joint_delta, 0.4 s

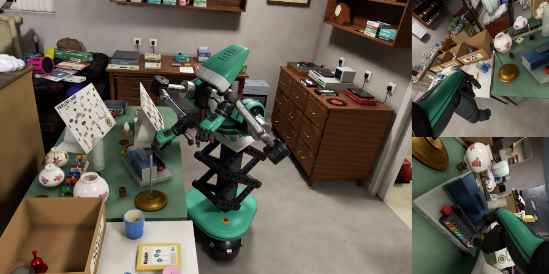R joints 124 8 -106 104 65 -106 89, 502 -11 852, 1 -50 -87, 99 -11 8, 18, tips 15 30 125, 24 64 126, 7 63 125, -10 41 66, -22 39 60. L joints 80 70 -19 118 78 -106 35, 479 325 1045, 0 -1 -100, -100 -1 0, 37, tips 15 -11 124, 15 -83 126, 6 -43 74, -10 -40 66, -21 -39 60. Torso joints 127. Base. Camera 1268 1241 1701, -58 -67 -46, -78 62 8

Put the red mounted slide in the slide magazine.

R500500500500500500500551t500459499i493541498m499482453r500500500l500500500 L500500500500500500500501t499500500i500500500m500500500r500500499l500500500 B500500500
